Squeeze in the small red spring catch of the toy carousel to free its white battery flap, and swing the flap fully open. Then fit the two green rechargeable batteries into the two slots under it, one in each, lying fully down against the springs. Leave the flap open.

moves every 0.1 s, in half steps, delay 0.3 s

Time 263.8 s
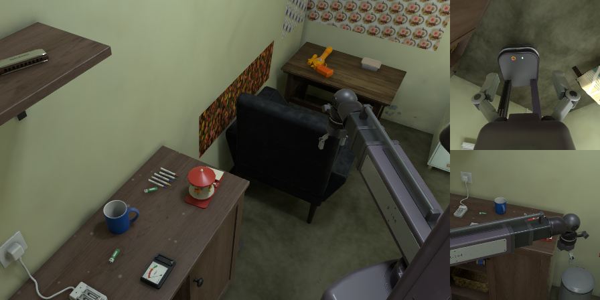C543 R603732508499600500596500528070e606683484

hold
R492500506507498495500
R477498512519492488500
R459492521535486479500
R443480528549478471500
R433466532557474470500
R430452534562470472500
R428440535563466474500
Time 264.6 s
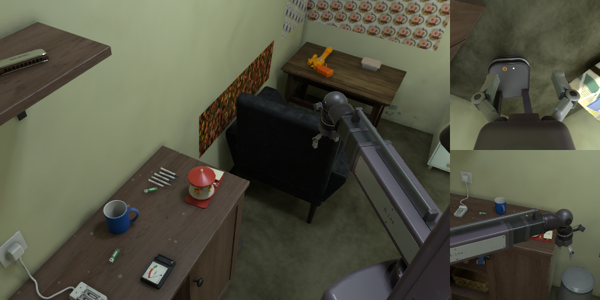C543 R596731511510598519593484534070e599683480

R429432532562464476500
R426424531561462479500
R424416530561460479500
R424412530558458478500
R424412530556456479500
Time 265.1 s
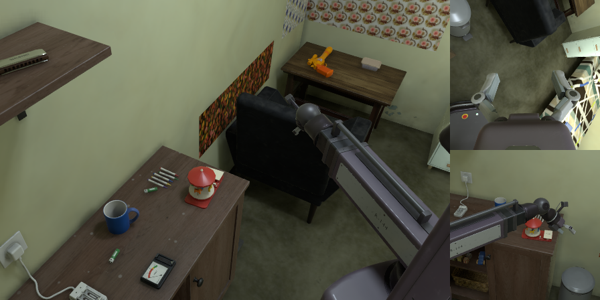C543 R575714521516564576570439537070e578683462

R420414531553452478500
R415418531552450478500
R409426536546446485500
R403436543540440496500
R400444546535434501500
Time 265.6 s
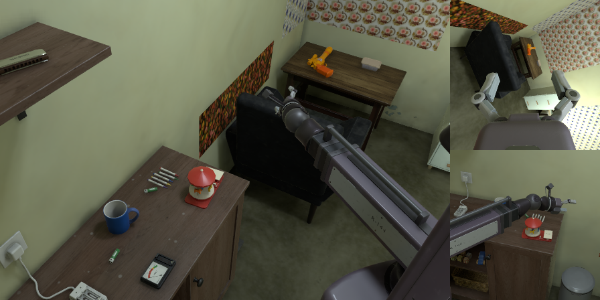C543 R556694528490522597545414524070e573683458

R399452544532432499500
R406470524528434490500
R420494495527438476500
R447516462524442464500
R481534439519448462500
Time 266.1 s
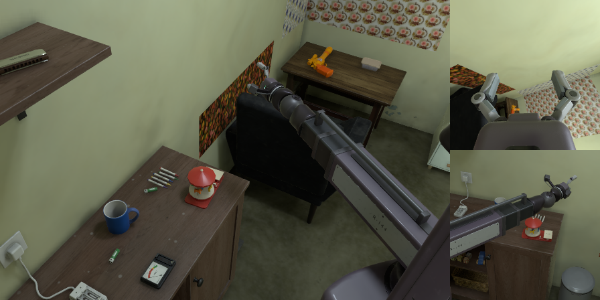C543 R529679538439493579530406514070e570683475

R500538439512458467500
R506532456505472476500
R503522477502484484500
hold
hold
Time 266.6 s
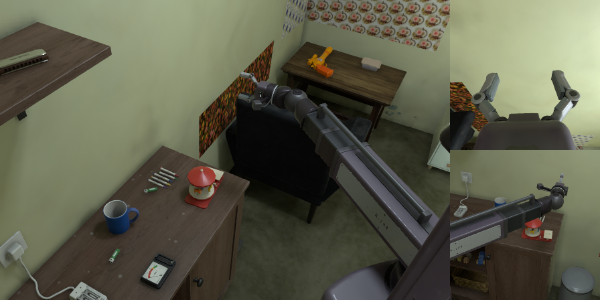C543 R520685526410505543497400504070e573683482

hold
R500500500
R500502500
R500508500e501508502
R500514500e501516502
R500522500e501524502
R500530500e501530502
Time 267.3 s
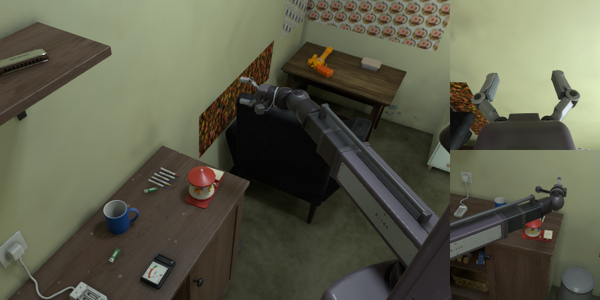C543 R520687524408509539492400503070e575683482

R500536500e501538502
R500542500e501540502
R501548502e501544502
R501556502e501544502
R500556500e501544502
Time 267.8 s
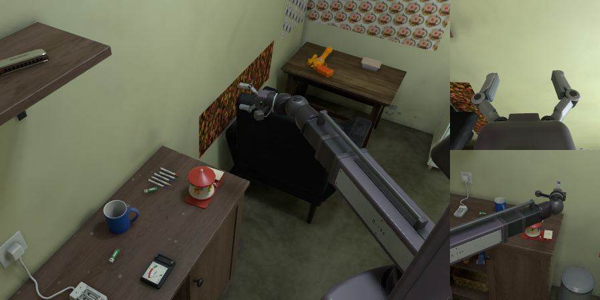C543 R520694524408509539492400503070e575690482

R500552500e500544500
R500550500e500544500
R500550500e501544502
R500552500e500544500
R500550500e501544502
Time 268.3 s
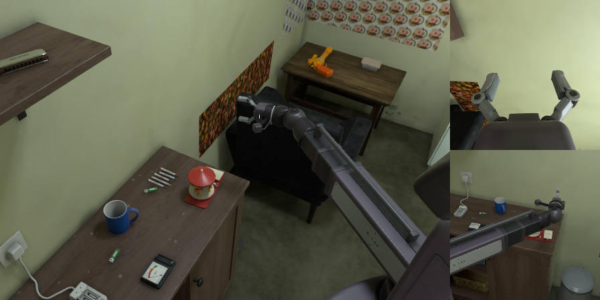C543 R520707524408511539490401504070e575702482

R500550500e501544502
R500550500e501544502
R500550500e501544502
R500552500e501544502
R500552500e501544502
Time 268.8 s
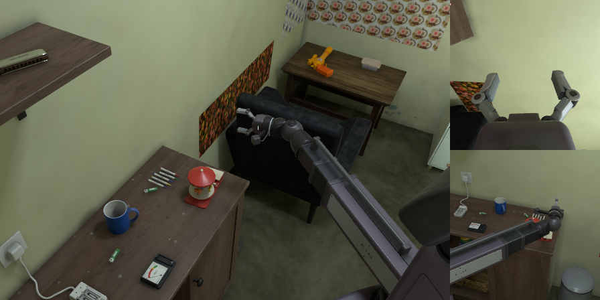C543 R520720524408511539490401504070e575715482

R500552500e501544502
R500548500e501544502
R500548500e501544502
R500550500e501544502
R500550500e501544502
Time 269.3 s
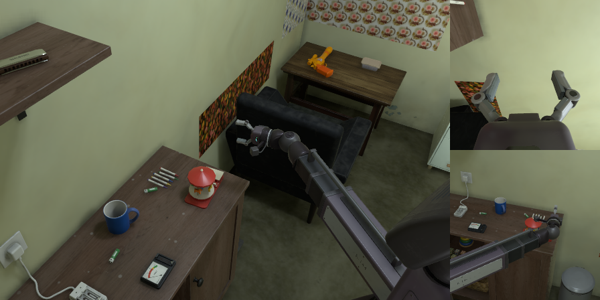C543 R521732524408511539490401504070e575727482

R500550500e501544502
R500552500e501544502
R500552500e501544502
R500552500e501544502
R500548500e501544502
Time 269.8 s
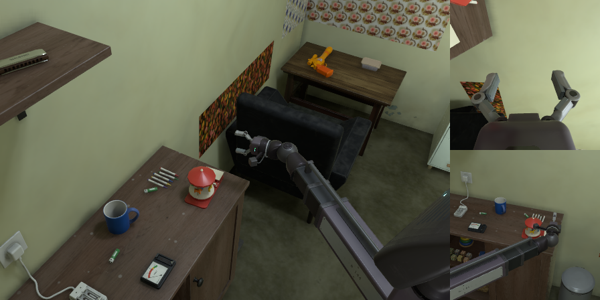C543 R521745524408511539490401504070e575740482

R500550500e501544502
R500550500e501544502
R500550500e501544502
R500550500e501544502
R500550500e501544502
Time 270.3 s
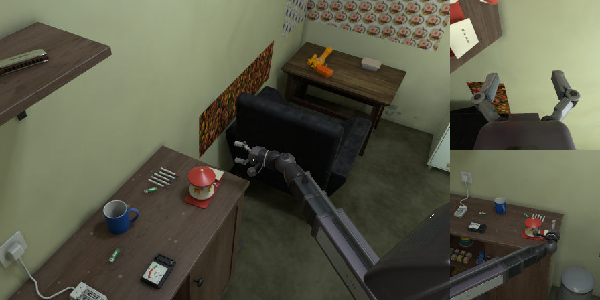C543 R521757524408511539490401504070e575752482

R500548500e501544502
R500544500e501544502
R500536500e501542502
R500526500e501530502
R500516500e501518502
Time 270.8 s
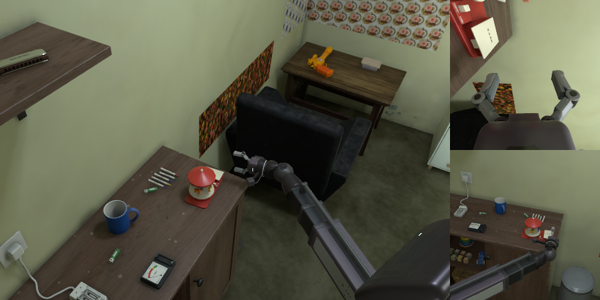C543 R521770524408510539490401504070e575765482

R500508500e501508502
hold
hold
R490504502499498498500
R480508504498498496500
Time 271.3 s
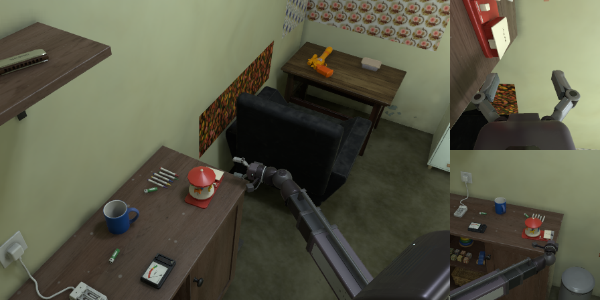C543 R521776524408509539492400503070e575772482

R470512506498498494500
R466514506497500493500
R469512504497500493500
R479508502
hold
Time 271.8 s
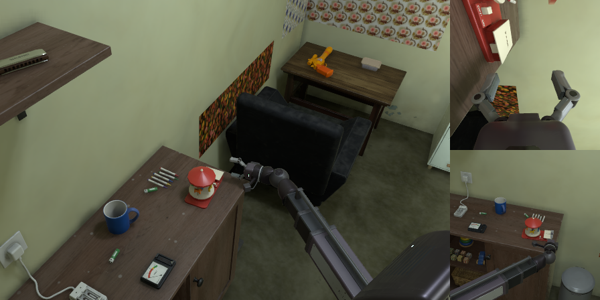C543 R517778524408512537489401504070e572772484

hold
R500500500
hold
hold
R496502502499500498500
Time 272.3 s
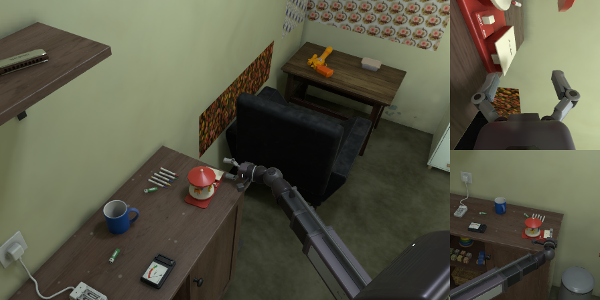C543 R512779525409515537486401506070e567772485

R493502503
R487502505
R485500506500502500500
R487500505
R493500503
R496500500
R495500498
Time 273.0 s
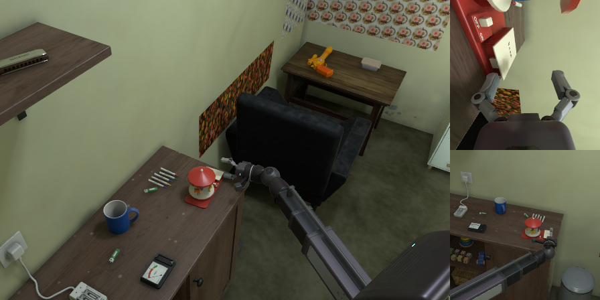C543 R509780526409516538485401506070e565772485

R495500498
R496500500502500499500
R497500499507500497500
R496500495517502493500
R495500493523506488500
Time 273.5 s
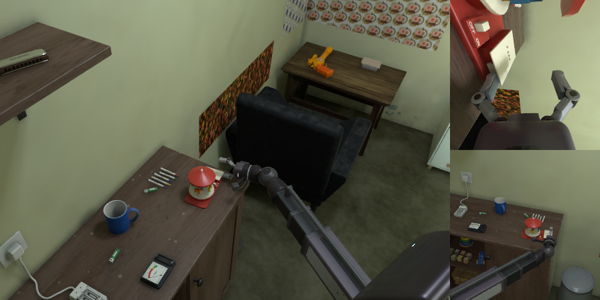C543 R508780526409516538485401506070e563772485

R494502492529506486500
R493502494530506483500
R493502494529506481500
R493504494529504481500
R495504493528500479500
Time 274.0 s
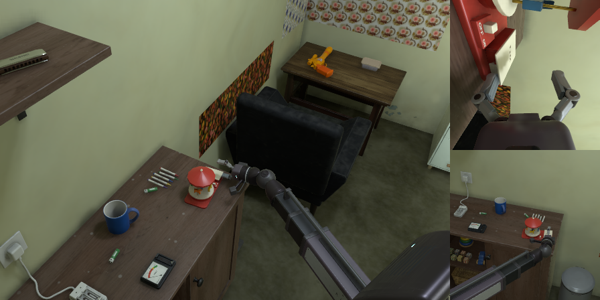C543 R507780525411517543477403491070e562772482

R495506493526496480500
R496506495523496482500
R497504497515496489500
R499500498505498496500
R500500500
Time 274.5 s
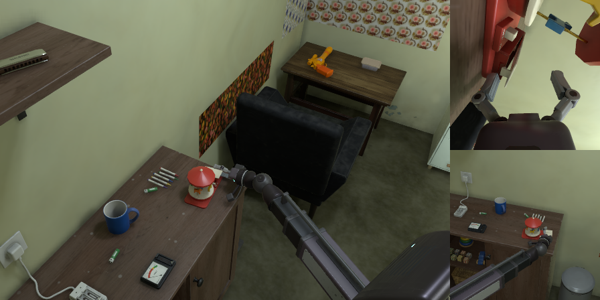C543 R505781523415519550461414466070e559772477

hold
R500498500
R502492499502496506500
R504480498505494511500
R504468500506496519500
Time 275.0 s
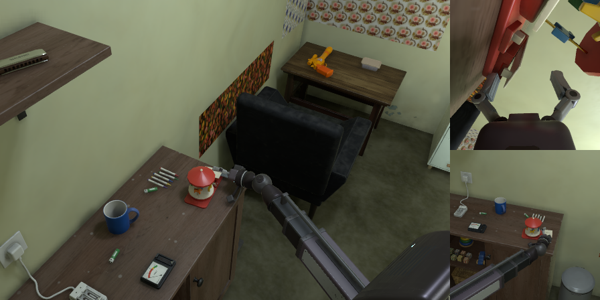C543 R505781522416520550457419460070e558772477

R504460500506498524500
R500464506496498528500
R495470513486496530493
R492478516480492526500
R493482514477492523489
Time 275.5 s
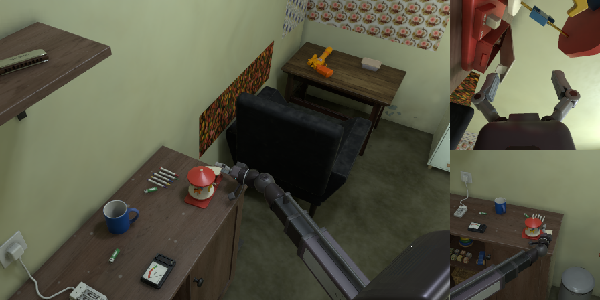C543 R506774522412506547471415456070e560772478

R495484513474492522500
R496486512474492522494
R495490515474490520500
R492492516475490517489
R482494519476492515500
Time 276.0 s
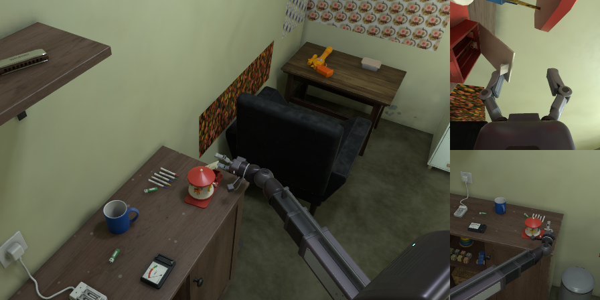C543 R504769526409495542494404474058e560772484

R473498518479492511491
R464500517487494505500
R461500516
R463500515
R469500513
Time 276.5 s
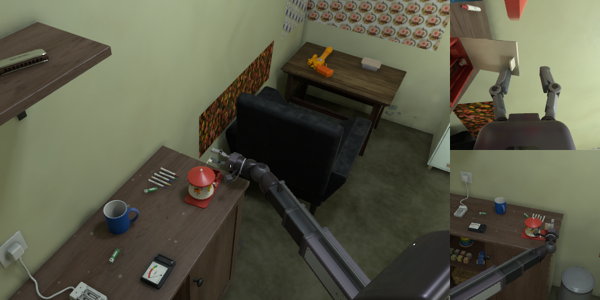C543 R499768531407492536508400496040e557772491

R478500509
R485500506
hold
hold
hold
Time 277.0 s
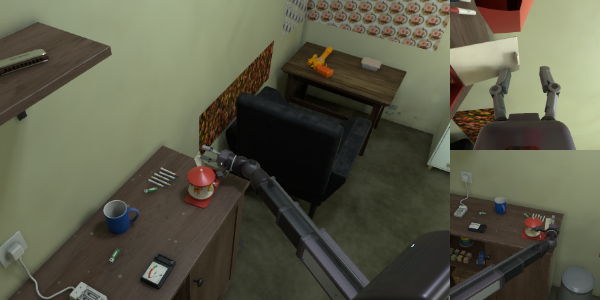C543 R491768534407492535508400497040e549772495

R499496498
R499488498e499490498
R500474500e499476498
R501462502e500464500
R500452500e500458500
R500442500e499456498
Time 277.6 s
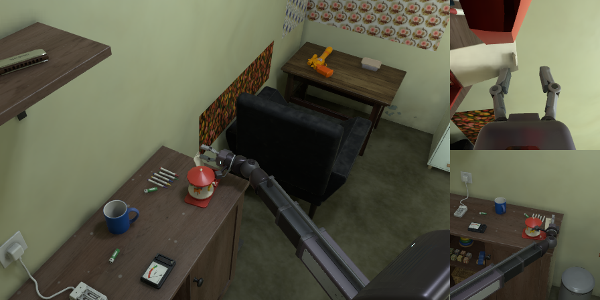C543 R490767534407492535508400497040e548771496

R500444500e499456498
R500446500e499456498
R500446500e499456498
R500448500e499456498
R500450500e499456498
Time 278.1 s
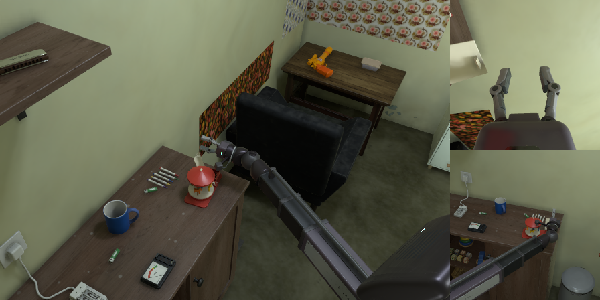C543 R490754534407490535509401496040e548759496

R500448500e499456498
R500450500e499456498
R500450500e499456498
R500450500e499456498
R500452500e499456498
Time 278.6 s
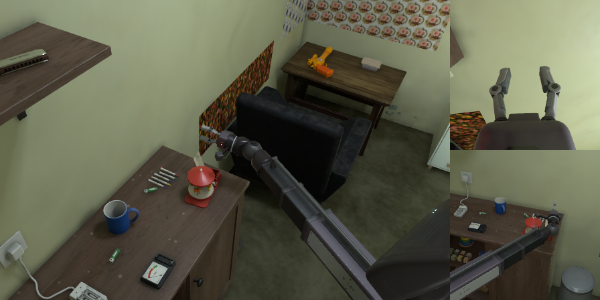C543 R490742534407490535510401496040e548747496

R500462500e499456498
R500474500e499468498
R500488500
hold
hold
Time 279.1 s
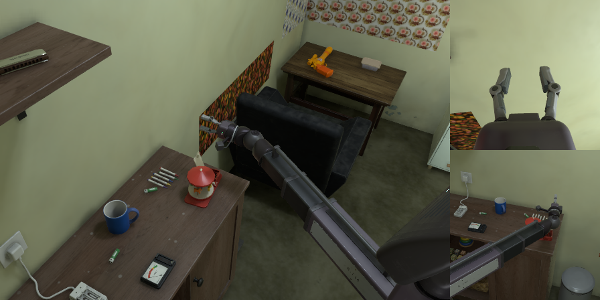C543 R490730534407491535508400497040e548734496

hold
hold
R492496486488504507500
R481492469474510515500
R468490449460514523500
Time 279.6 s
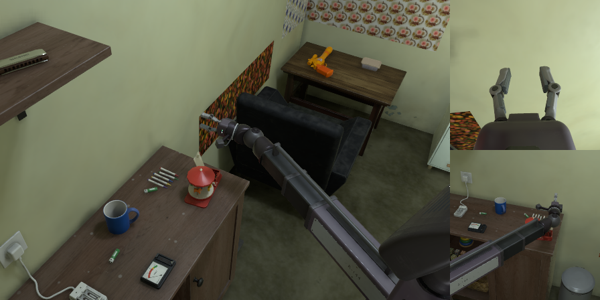C543 R490729534407491535508400497040e548733496

R458492437448516531500
R453498429442518533500
R451506425443520530497
R445518417450522521497
R440528408461524510500
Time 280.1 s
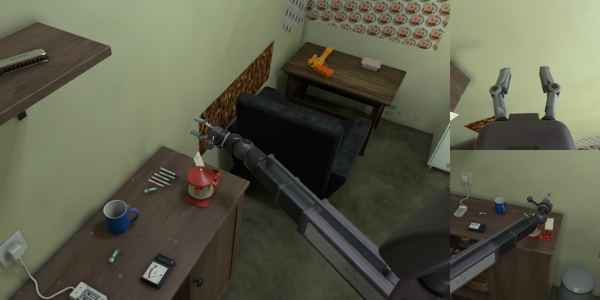C543 R483727522413488549528408528040e541733482

R438534404472526496500
R439538406478524490500
R437540407472526495500
R438544409460526504500
R444548417450526515500
